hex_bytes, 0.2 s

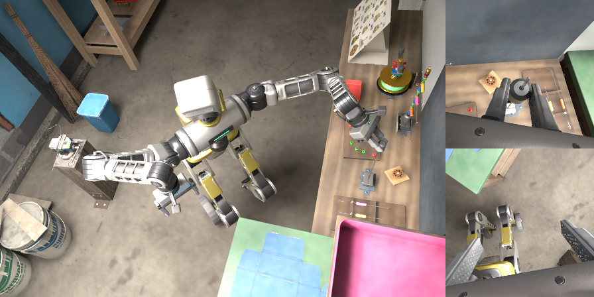R -339 1034 452, 0 100 0, -83 0 -56, 110. L 354 1090 634, 58 71 -41, -57 0 -82, 27. Base. Camera 1388, -16 84 52, 98 19 0

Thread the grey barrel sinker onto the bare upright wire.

80080080080080080000069F803964800800800D37800800800
